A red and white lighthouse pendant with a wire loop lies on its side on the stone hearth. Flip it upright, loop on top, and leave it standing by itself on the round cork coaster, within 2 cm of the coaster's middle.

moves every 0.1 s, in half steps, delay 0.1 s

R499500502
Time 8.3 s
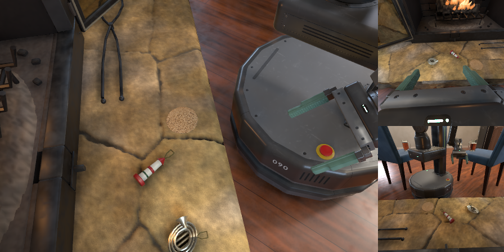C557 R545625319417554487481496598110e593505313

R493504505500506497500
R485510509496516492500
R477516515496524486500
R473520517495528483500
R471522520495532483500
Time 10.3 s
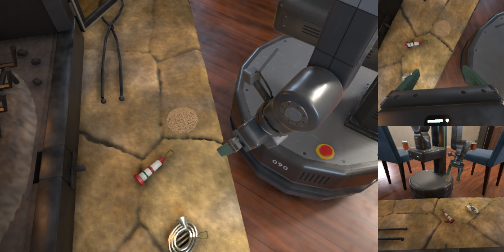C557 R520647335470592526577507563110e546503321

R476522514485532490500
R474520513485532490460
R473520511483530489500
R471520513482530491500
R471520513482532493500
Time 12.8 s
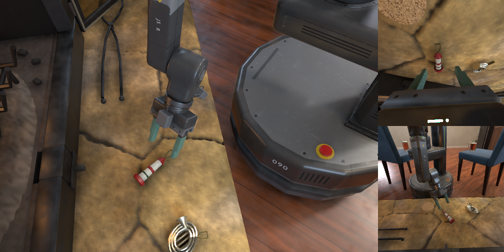C557 R471678345464584459575499433070e481534377

R481508498490512510500
R491502498
R497498497497502503500
R501498498499500502500
hold
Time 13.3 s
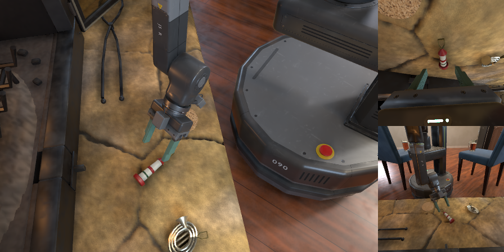C557 R467679344456579457569499428070e479541380

hold
hold
hold
hold
R504498501
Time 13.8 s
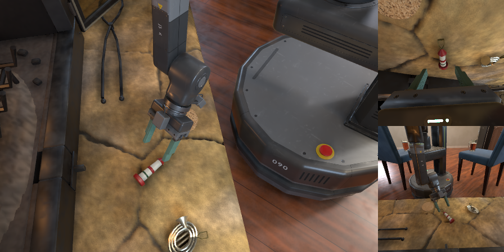C557 R467679344456579457570499428070e479541380

hold
hold
hold
R496522489500500500480
R489548478
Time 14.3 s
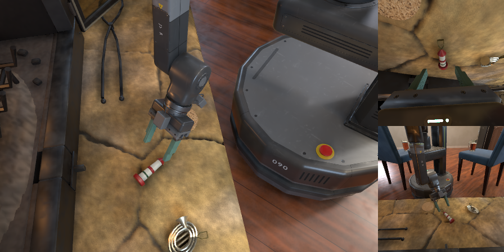C557 R468680344456579457570499428070e479541380

R487556474500498503500
R489550476
R490538481
R490526487
R492514491
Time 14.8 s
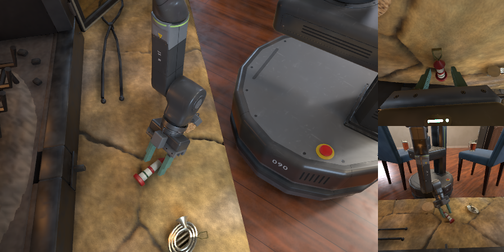C557 R464693338456578456570500429050e479554374

R495508493
hold
hold
R499498502500500500470
hold
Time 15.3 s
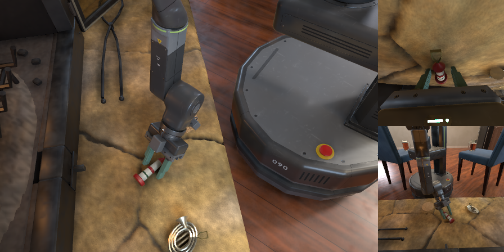C557 R463695337456578456570500429050e480556373

R500498500
hold
hold
hold
hold
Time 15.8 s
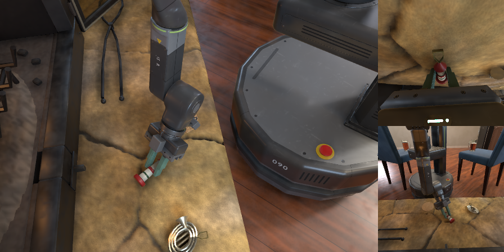C557 R463695337456579456570500429027e480556373

hold
R500498500500500500490
R502496501500502500500
R503480505495508496500
R505464509489516491500
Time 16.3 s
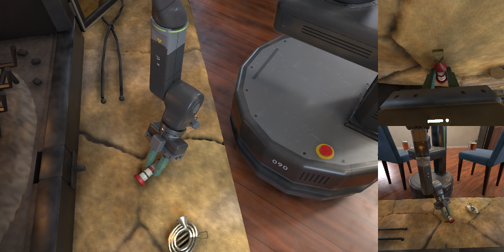C557 R463694337456579457569499428027e480556373

R508460512483522486500
R509464515480524486500
R510468516480526484500
R510470516480526484500
R510472519481526482500
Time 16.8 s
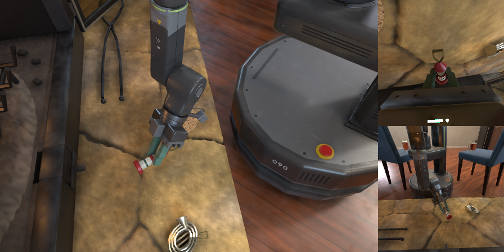C557 R465684341456577453550478417027e479548377

R511474522481526482500
R512476520481526482500
R512480520481526482500
R512480523481526482500
R512482523481526482500
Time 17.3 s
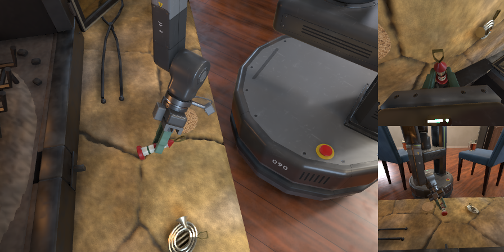C557 R469678346457576450523456413027e478542384

R515484523482526481500
R514484524484526482500
R514486524484524482500
R513488526482524481500
R515488525482526481500
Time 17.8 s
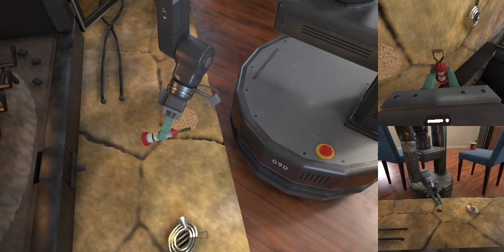C557 R472674353459575448493440420027e477539391

R515488525482526481500
R515490525482526481500
R514492527482526481500
R515494525484526482500
R513494526484526482500
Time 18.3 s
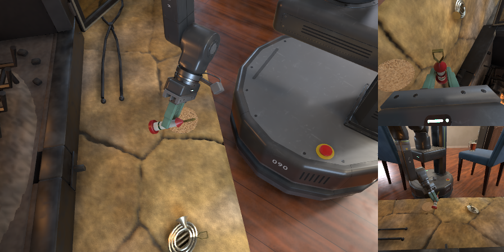C557 R476672360459573446462432437027e477539400

R513494526482526481500
R515496525482526481500
R515498525482526481500
R514496524482524481500
R513496526482524481500
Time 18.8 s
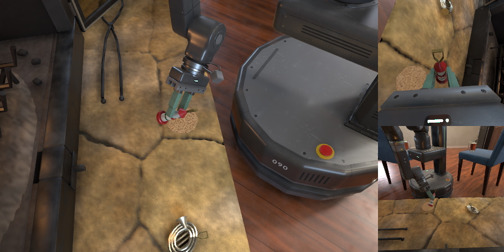C557 R480671367459572444436433461027e476540409

R514498524484526479500
R514500524484526479500
R512500523484526482500
R512500523483526483500
R512500523482524481500
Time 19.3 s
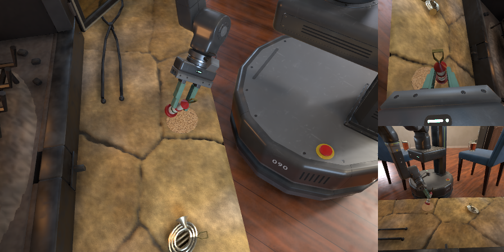C557 R484671374459570442418443489027e476542419

R512500523481524479500
R511502522482526481500
R511502522481526482500
R512502520481524482500
R512504520482524481500
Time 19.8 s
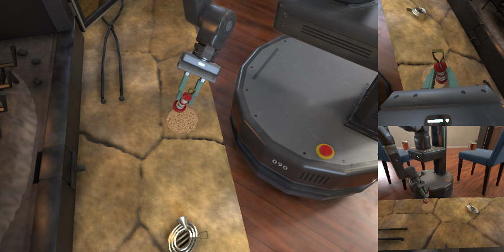C557 R487672380457568440410460519027e478546429

R510504519482524481500
R509504518480524481500
R509506518480524481500
R507506516480524481500
R509504515480522481500
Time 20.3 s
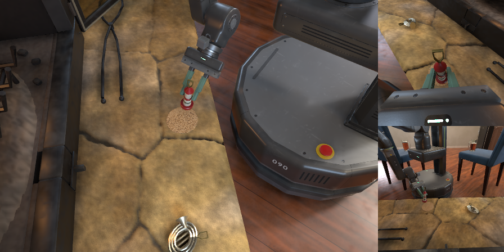C557 R489674385456564438412484545027e480550439

R508504512483518483500
R507504508487514487500
R502502504492508494500
hold
hold
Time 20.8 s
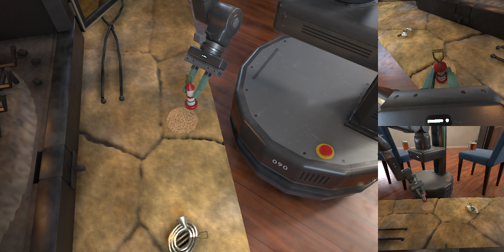C557 R490675387455562436418500558027e481554444

hold
hold
hold
R498498499
hold
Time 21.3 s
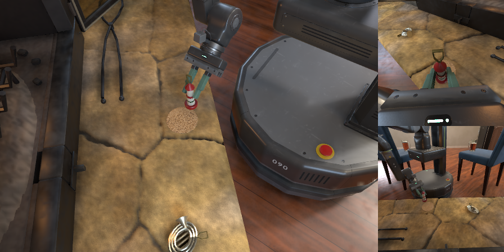C557 R490675387455562436418500557027e481554444

hold
hold
R487510487
R476520473
R474526469
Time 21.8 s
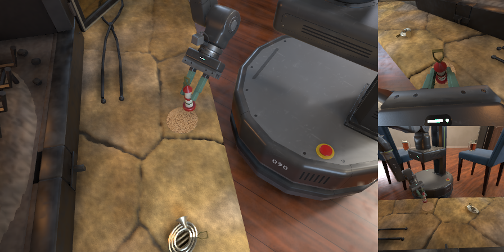C557 R488676385455562435418500557027e481554442

R479526472
R484524482
R492520491
R498514496
R500508500
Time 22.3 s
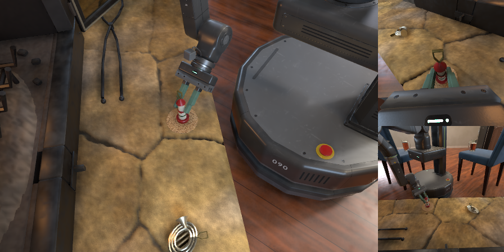C557 R484683380455562435418500557027e478560433

R502506501501502498500
hold
hold
R502506501501500498515
hold
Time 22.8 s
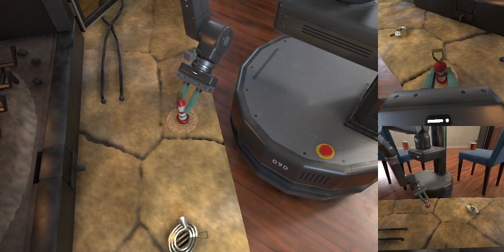C557 R484683380454561436418500558027e478561433

hold
hold
hold
R500500500
R500496503502500501538
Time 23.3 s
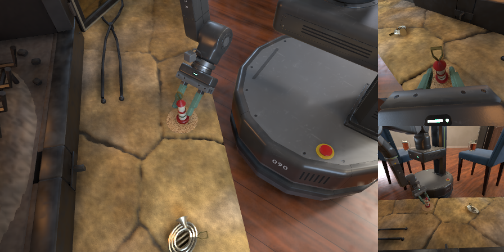C557 R484684380455562436418500558042e478561433

R507484511
R516470521500500500500
R525452536
R532438546
R535430549
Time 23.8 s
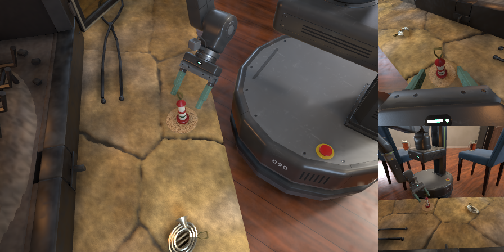C557 R488676386454562436419500558080e479556439

R533434545
R520458526
R507486508
hold
hold
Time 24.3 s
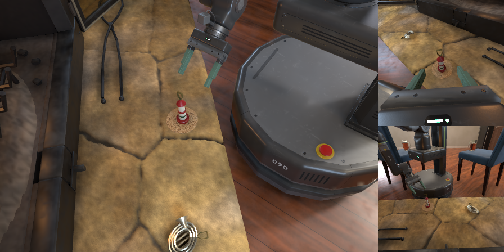C557 R493665393454562436418500558080e486544452

hold
hold
hold
hold
hold
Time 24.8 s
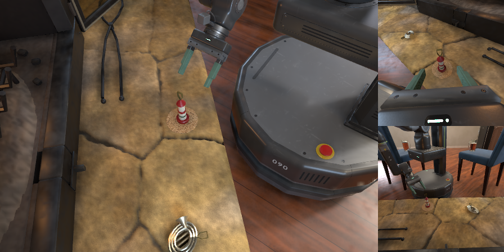C557 R493665393455562436418500558080e486544452

hold
hold
hold
hold
hold
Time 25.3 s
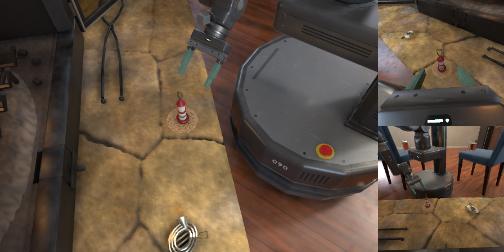C557 R493665393454562436418500558080e486544452

hold
hold
hold
hold
hold
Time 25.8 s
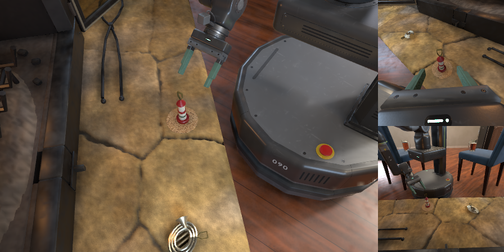C557 R493665393454562436418500558080e486544452

done
